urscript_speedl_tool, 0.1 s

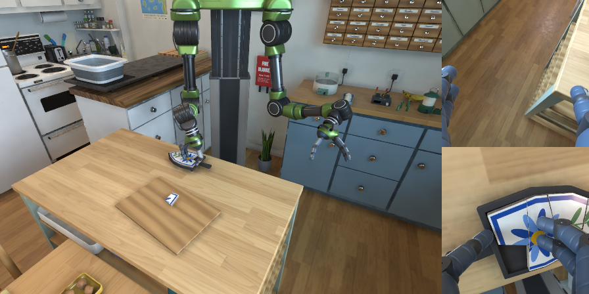R -145 683 982, -18 98 12, -80 -22 56, 50, tips 0 -35 146, 12 32 147, -12 32 146. L 468 604 880, -5 66 -75, -99 5 11, 126, tips 0 75 145, 12 -74 147, -12 -74 147. Base. Camera 1591, 0 53 85, 100 0 0

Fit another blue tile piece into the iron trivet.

speedl(in_tool([0.000, 0.000, 0.000, 0.00, 0.00, 0.00]), a=5) # right
rq_move(159) # right
set_thumb([0.000, 0.000, 0.000]) # right
set_index([0.000, 0.000, 0.000]) # right
set_middle([0.000, 0.000, 0.000]) # right
speedl(in_tool([0.000, 0.000, 0.000, 0.00, 0.00, 0.00]), a=5) # left
rq_move(0) # left
set_thumb([0.000, 0.000, 0.000]) # left
set_index([0.000, 0.000, 0.000]) # left
set_middle([0.000, 0.000, 0.000]) # left
set_base([0.000, 0.000, 0.00])
